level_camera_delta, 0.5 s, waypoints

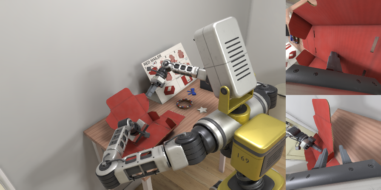R -53 701 1117, -62 60 -50, -30 41 86, 36. L -79 827 906, 42 78 47, -65 62 -45, 0. Base. Camera 843, -7 53 85, 99 12 0

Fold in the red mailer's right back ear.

R481520475494500492464 L503513499498500500501
